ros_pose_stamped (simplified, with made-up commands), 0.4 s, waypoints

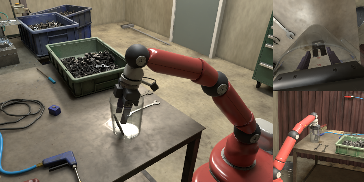R 637 -196 855, 23 -8 -97, 32 95 0, 54. Camera 1005 372 1359, -52 -68 -51, -80 60 2
pose: {position: {x: 0.6368, y: -0.1958, z: 0.8549}, orientation: {x: 0.160, y: 0.980, z: -0.021, w: 0.120}}
gripper: {position: 0.0535}

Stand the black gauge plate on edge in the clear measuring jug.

pose: {position: {x: 0.6288, y: -0.1899, z: 0.9049}, orientation: {x: 0.160, y: 0.971, z: -0.029, w: 0.175}}
